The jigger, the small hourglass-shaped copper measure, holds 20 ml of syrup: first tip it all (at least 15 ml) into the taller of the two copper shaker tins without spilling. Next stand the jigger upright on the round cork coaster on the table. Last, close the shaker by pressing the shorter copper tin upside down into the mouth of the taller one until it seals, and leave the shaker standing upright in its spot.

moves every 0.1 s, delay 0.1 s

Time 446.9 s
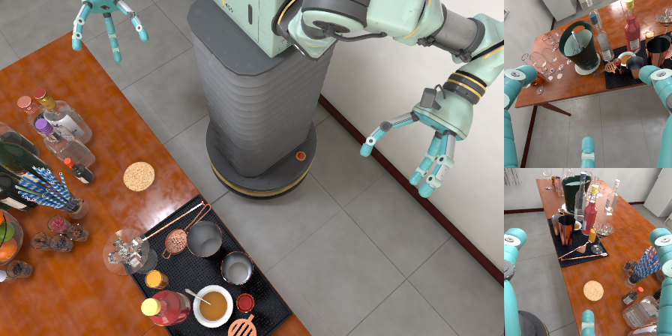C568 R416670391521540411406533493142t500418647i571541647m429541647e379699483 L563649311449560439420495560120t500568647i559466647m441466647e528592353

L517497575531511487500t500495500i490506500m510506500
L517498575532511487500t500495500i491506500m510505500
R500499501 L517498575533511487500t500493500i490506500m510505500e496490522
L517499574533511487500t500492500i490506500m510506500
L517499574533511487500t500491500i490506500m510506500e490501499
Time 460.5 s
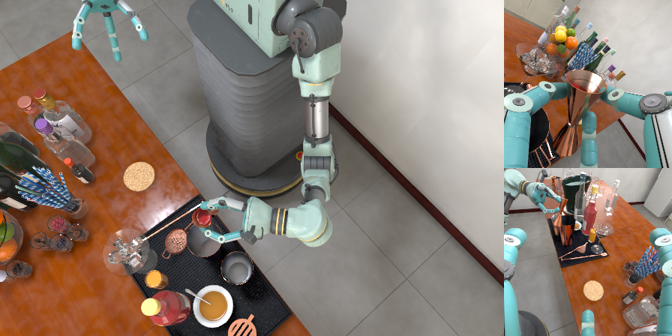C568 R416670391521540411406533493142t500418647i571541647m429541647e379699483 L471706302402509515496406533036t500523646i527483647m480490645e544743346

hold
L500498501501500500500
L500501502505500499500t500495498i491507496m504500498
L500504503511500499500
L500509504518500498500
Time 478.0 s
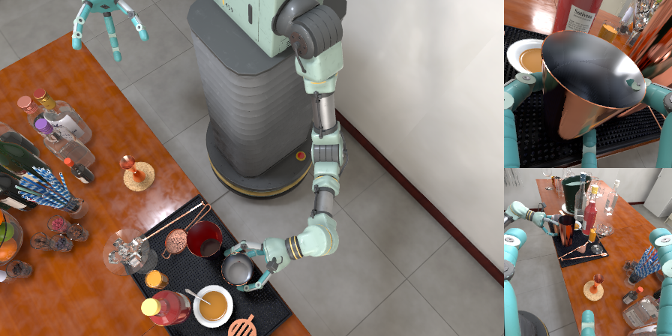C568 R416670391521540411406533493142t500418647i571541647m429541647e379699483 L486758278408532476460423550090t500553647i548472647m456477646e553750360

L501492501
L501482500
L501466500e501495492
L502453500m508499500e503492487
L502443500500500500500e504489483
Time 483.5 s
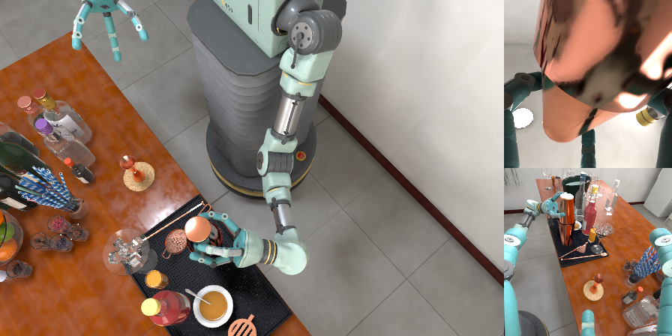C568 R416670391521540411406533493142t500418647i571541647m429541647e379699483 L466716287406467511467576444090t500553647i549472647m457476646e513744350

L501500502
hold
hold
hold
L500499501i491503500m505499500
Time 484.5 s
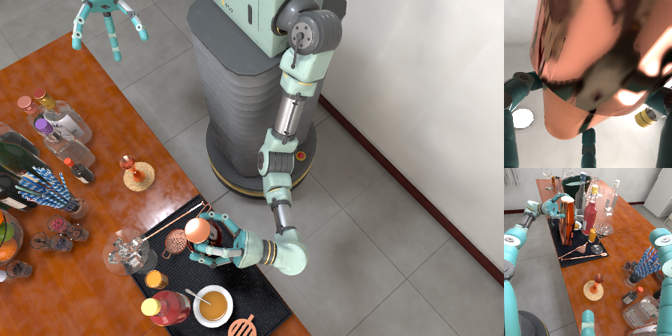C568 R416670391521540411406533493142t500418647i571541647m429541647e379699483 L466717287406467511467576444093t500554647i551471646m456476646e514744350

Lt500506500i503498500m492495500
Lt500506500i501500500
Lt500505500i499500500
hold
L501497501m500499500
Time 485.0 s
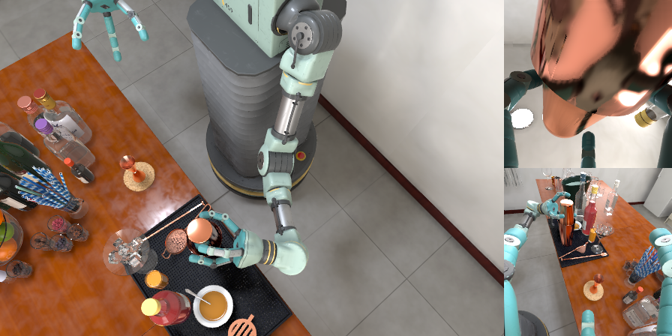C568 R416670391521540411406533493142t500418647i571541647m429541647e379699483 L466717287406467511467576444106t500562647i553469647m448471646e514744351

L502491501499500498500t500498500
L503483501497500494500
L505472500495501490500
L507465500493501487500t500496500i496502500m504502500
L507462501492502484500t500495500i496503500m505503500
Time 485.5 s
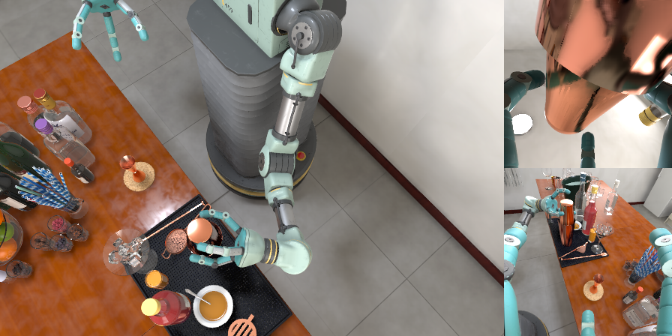C568 R416670391521540411406533493142t500418647i571541647m429541647e379699483 L467711287404475512473577442105t500561647i553469647m448470646e516742347

L506463502491502482500i496503500e515480473
L504467503491502482500t500497500i496503500m505503500
L503471503491502482500i495502500m505503500
L502475504491502482500t500498500i495502500
L501477505491502483500t500497500i495502500m504503500e526477475
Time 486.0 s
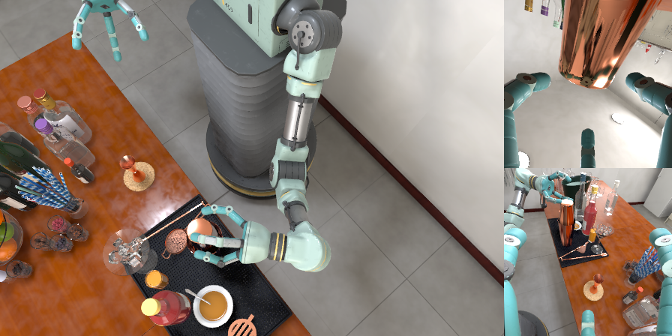C568 R416670391521540411406533493142t500418647i571541647m429541647e379699484 L469697288401505517492573432091t500555647i546473646m456474646e524733335

L500480506491502483500t500497500i496503500m504503500
L500481506491502483500t500496500i496503500m504503500
L499483506491502482500t500495500i496503500m505502500e524470477
L499485505491502482500t500495500i496502500m504502500e523469478
L498489505491502483500t500495500i496502500m504502500
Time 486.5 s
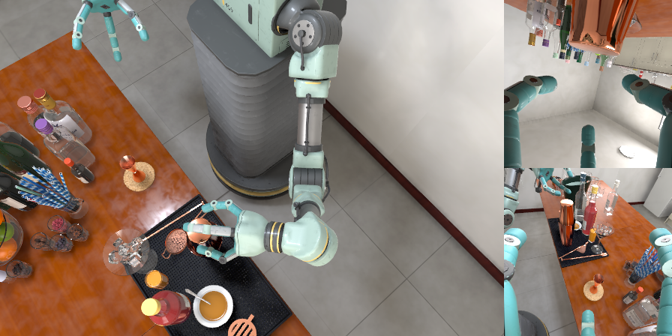C568 R416670391521540411406533493142t500418647i571541647m429541647e379699484 L469690290408534517509562422078t500549647i540477646m461478646e536720324

L498493505492502484500t500495500i496502500m504502500
L497498505492501484500t500495500i496502500m504502500
L497502504492501485500t500495500i496502500m504502500e515474488
L497507503492501485500t500495500i496503500m504503500
L497509502493502486500t500495500i496503500m504503500
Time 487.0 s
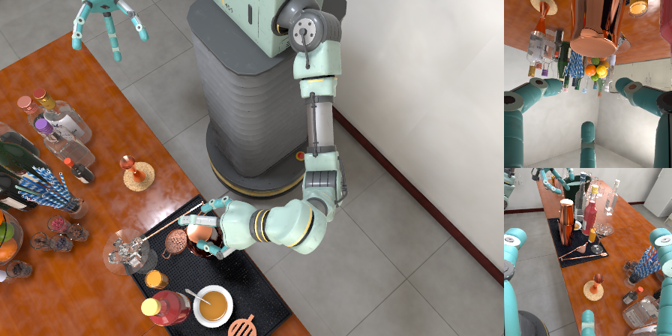C568 R416670391521540411406533493142t500418647i571541647m429541647e379699483 L468690291420559513521548415065t500542647i535480647m467481647e543708318

L497511502493502487500t500495500i496503500m504503500
L496511502494501487500t500495500i496502500m504502500
L497510502494501489500t500495500i496502500m504502500e503485494
L498507502496501491500t500495500i496502500m504502500e504486495
L500503502497501495500t500495500i496502500m504502500
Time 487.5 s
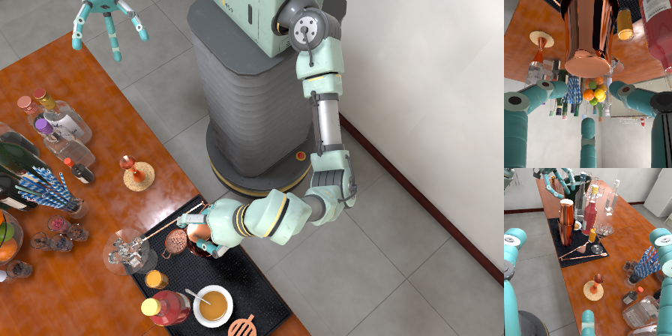C568 R416670391521540411406533493142t500418647i571541647m429541647e379699483 L466696291434575508528534410051t500534647i529483647m472484647e546701315

L500500502t500495500i496502500m504502500
Lt500495500i496502500m504502500
Lt500495500i496502500m504502500
Lt500495500i496502500m504502500
Lt500495500i496502500m504502500
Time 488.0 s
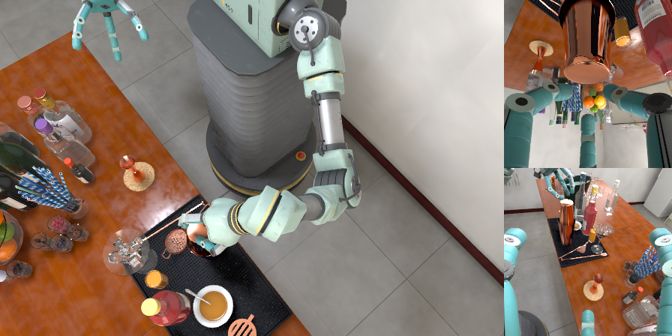C568 R416670391521540411406533493142t500418647i571541647m429541647e379699483 L466697291436577507528532410037t500526647i523486647m478487647e546700315

Lt500495500i496502500m504502500
Lt500495500i496503500m504503500
L500498502t500495500i496503500m504503500
Lt500495500i496503500m504503500
Lt500495500i496502500m504502500
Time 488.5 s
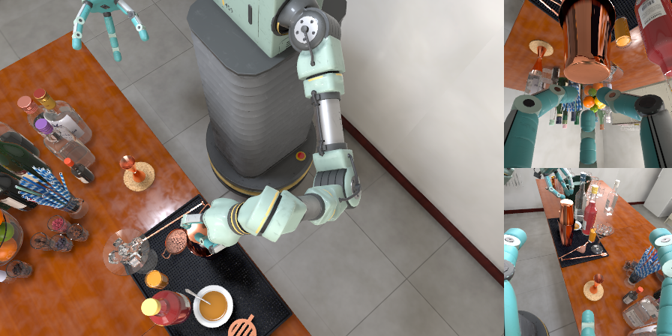C568 R416670391521540411406533493142t500418647i571541647m429541647e379699483 L466697291436577507528532410023t500519647i518490647m484491647e546700315

Lt500495500i495502500m505502500
Lt500495500i495502500m505502500
Lt500495500i495503500m505503500
Lt500495500i495503500m505503500
Lt500495500i495503500m505503500
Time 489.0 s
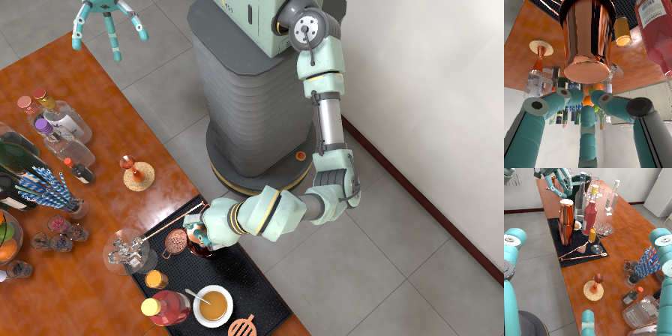C568 R416670391521540411406533493142t500418647i571541647m429541647e379699483 L466697291436577507528532410008t500511647i511493647m490494647e546700315

L500499502t500495500i495503500m505503500
L500500502t500495500i495503500m504503500
L501503502t500497499i496502498m504503498
L501507502t500494497i494504496m507504496
L501511502t500494497i494504496
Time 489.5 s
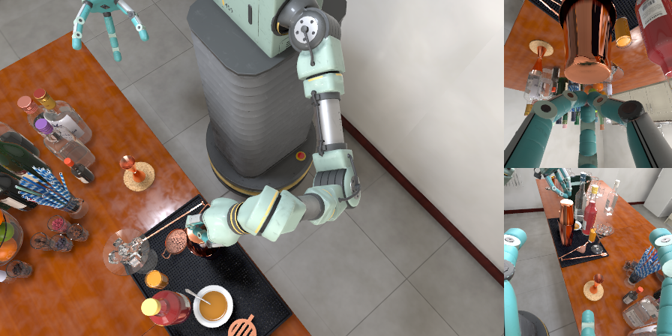C568 R416670391521540411406533493142t500418647i571541647m429541647e379699483 L466698291436577507528532410000t500507648i507496647m493496648e546701315

L500512502i494504497m507504496
L501512502
L500510502
L500509502
L500510502t500491496i489507494m512508493
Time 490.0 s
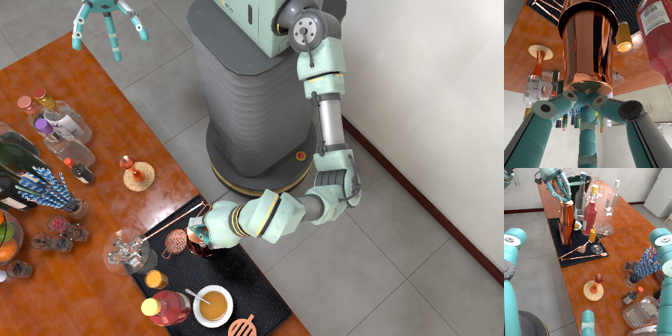C568 R416670391521540411406533493142t500418647i571541647m429541647e379699483 L466702292436576507528532410000t500505647i507495647m494495648e547705317

L500513502t500482489i478514483m523515482
L499514501t500475482i469520471m533521470
L498515501i469521471m533522469
L498515501m533522469
hold
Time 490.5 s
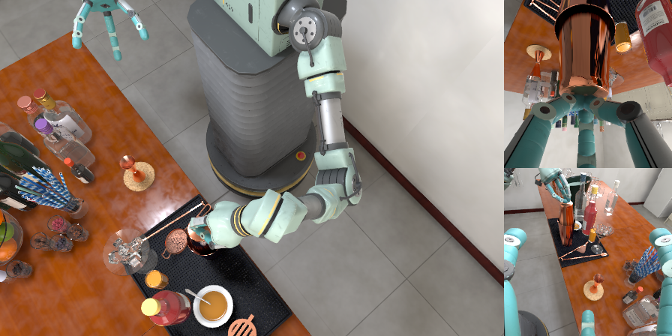C568 R416670392521540411406533493142t500418647i571541647m429541647e379699483 L467704291435576506528531409000t500501644i504492646m494494648e548706318

L498514503502500498500
hold
hold
L499514502
hold
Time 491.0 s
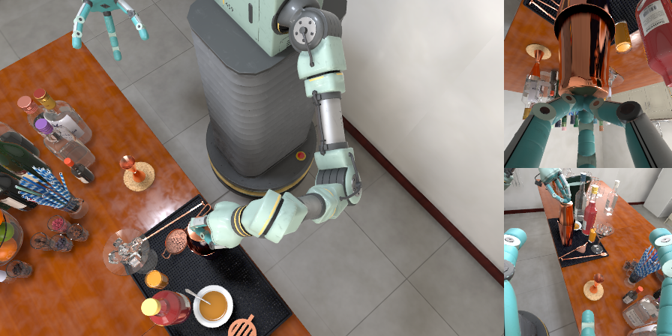C568 R416670392521540411406533493142t500418647i571541647m429541647e379699483 L467704291434575506528532410000t500501644i504492646m494494648e548706318

hold
L498510502
L498505502
L498498502
L499490502
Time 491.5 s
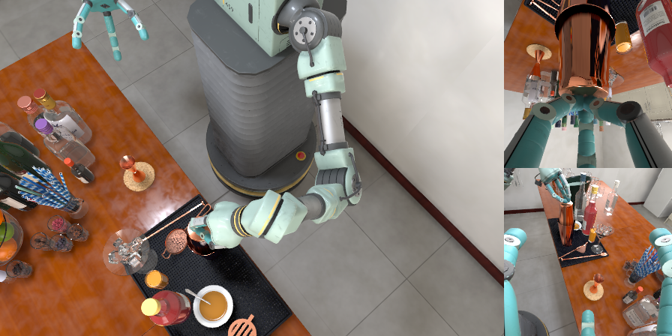C568 R416670392521540411406533493142t500418647i571541647m429541647e379699483 L467703291435576507529532410000t500501644i504493646m494494648e547705317

L500478502
L502466504t500478484i471520473m532520471
R501498503 L509462511t500499499i488510492m514510490
L516465518t500540509i531485508m471485507e505485496
L523474526t500567505i558469504m444469503
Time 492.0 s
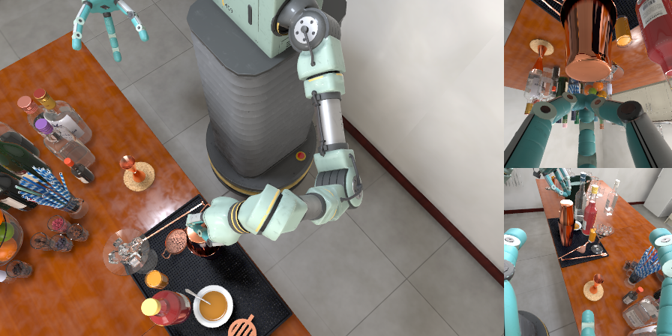C568 R416670391521540411406533493142t500418647i571541647m429541647e379699483 L468693293436577507529532410000t500506646i506495647m494496648e548697314

L527481531t500564501i563464499m438464499
L530487535t500544493m455474493
L531487536t500522493
L531488536t500511496i508496497
L529488534
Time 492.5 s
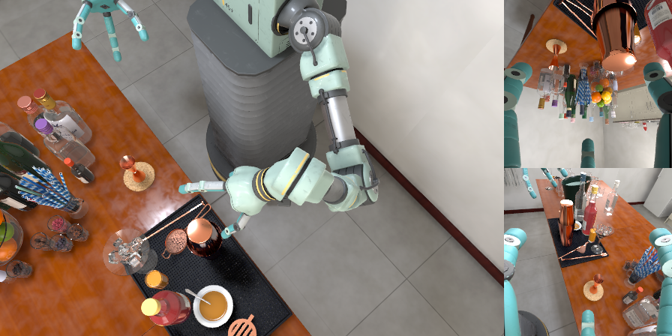C568 R416670391521540411406533493142t500418647i571541647m429541647e379699483 L480685307436576506529532410142t500581647i569460647m430460648e558697316

L525489530
L520491524t500499500e516496504
L512494515e510496502
hold
hold
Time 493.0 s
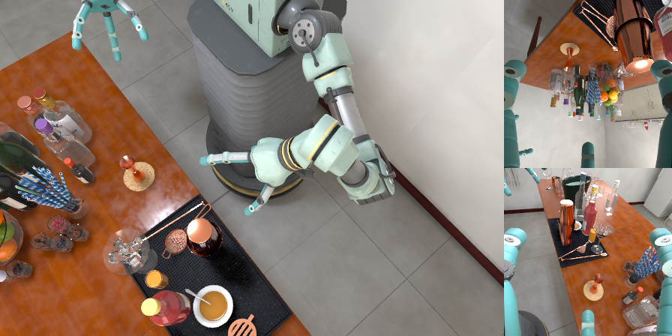C568 R416670391521540411406533493142t500418647i571541647m429541647e379699483 L489682318436576507529532410142t500582646i571459647m429459647e564695318

hold
hold
L501499502
hold
hold
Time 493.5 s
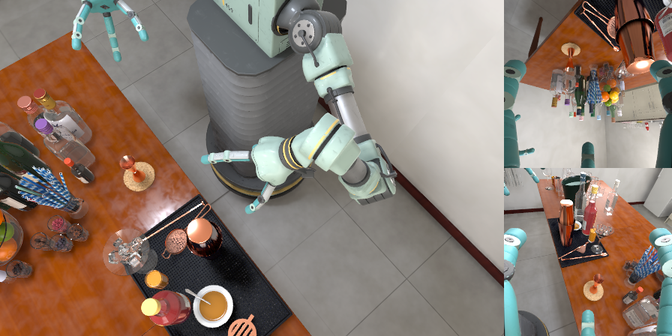C568 R416670391521540411406533493142t500418647i571541647m429541647e379699483 L489682318436577507529532410142t500582646i571459647m429459647e564695318

hold
hold
hold
hold
hold
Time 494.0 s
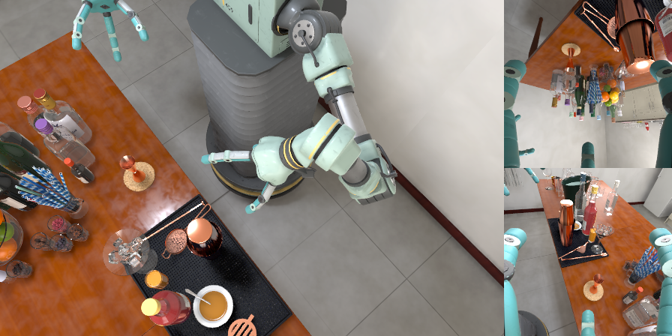C568 R416670391521540411406533493142t500418647i571541647m429541647e379699483 L490682318436577507529532410142t500582646i571459647m429459647e564695318

hold
hold
hold
hold
hold
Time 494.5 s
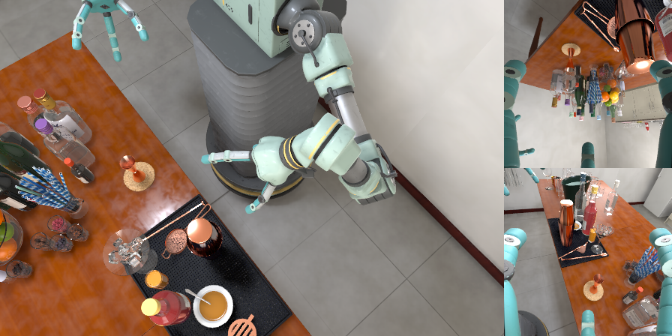C568 R416670391521540411406533493142t500418647i571541647m429541647e379699483 L490682318436577507529532410142t500582646i571459647m429459647e564695318

done
